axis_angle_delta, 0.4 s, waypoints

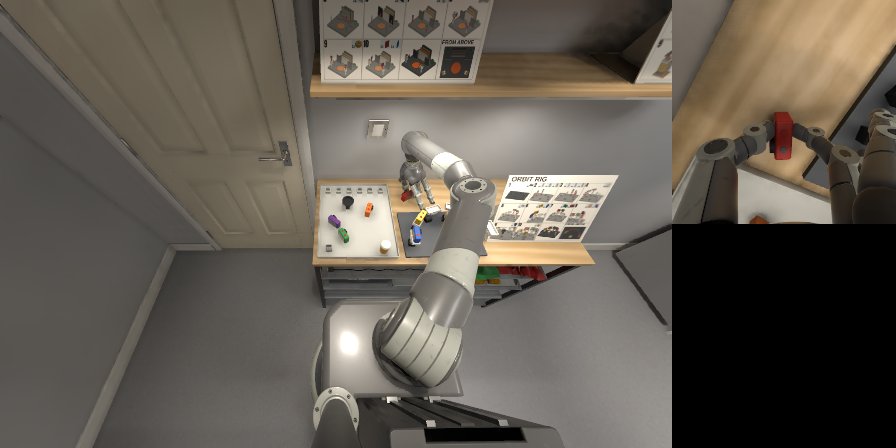R 747 -216 46, -7 -19 -98, -85 -50 16, 18, tips 0 -23 175, 30 114 166, 0 18 177, -30 114 165. Base. Camera 11 156 889, 55 -1 -84, -1 -100 0

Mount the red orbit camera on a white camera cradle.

position: -0.1 0.0 2.0; rotation: 0.89 0.43 -0.14 0.1; gripper: 0.3; thumb: 0.0 1.7 -0.7; index: 0.0 -1.4 0.9; middle: 0.0 -2.5 -1.1; ring: 0.0 -1.4 0.9
base: 0.0 0.0 0.0
